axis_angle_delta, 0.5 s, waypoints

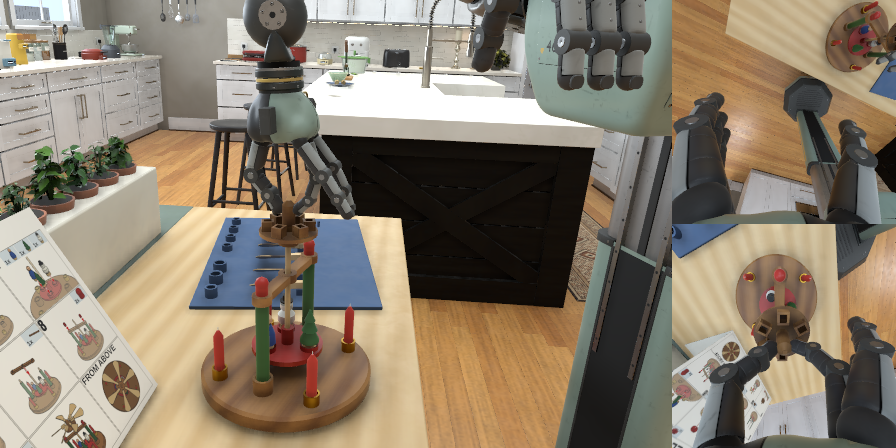R 553 4 275, -6 4 -100, -85 52 8, 11, tips 0 -15 144, 23 78 145, 0 13 146, -23 87 141. L 418 301 478, 0 0 -100, 0 -100 0, 126, tips 0 76 145, 23 -74 147, 0 -74 147, -23 -74 147. Base. Camera 683 680 493, -26 -90 -34, -96 27 3

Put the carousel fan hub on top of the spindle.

right position: 0.0 0.0 -1.7; rotation: -0.64 -0.29 0.71 0.6; gripper: 0.0; thumb: 0.0 2.3 -1.2; index: 0.0 0.0 0.0; middle: 0.0 -3.5 -2.1; ring: 0.0 0.0 0.0
left position: 0.0 0.1 0.0
base: 0.0 0.0 0.0
